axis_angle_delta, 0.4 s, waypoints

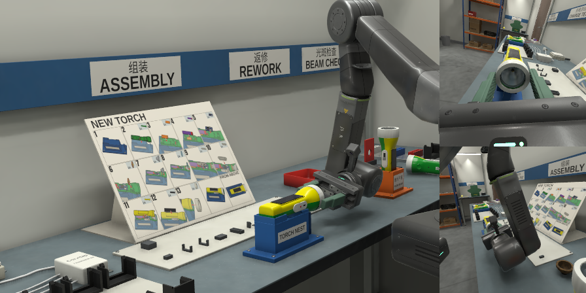R 364 165 885, -35 94 0, 90 33 29, 55. Base. Camera -784 1014 1240, 87 -47 -16, -48 -88 -4

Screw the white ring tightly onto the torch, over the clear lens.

position: 0.0 0.1 0.0; rotation: -0.34 0.94 0.00 47.7; gripper: 4.6
base: 0.0 0.0 0.0
